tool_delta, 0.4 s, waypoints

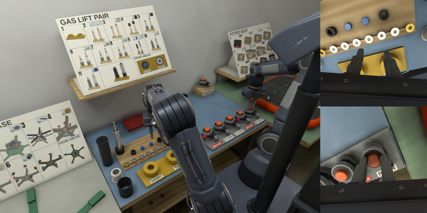R 480 672 955, 0 100 0, 99 0 17, 25. L -41 634 699, 0 100 0, 98 0 19, 38. Base. Camera 1507, -2 56 83, 100 4 0

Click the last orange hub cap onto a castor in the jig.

R500500503500501500513 L500500500500500500500 B500500500
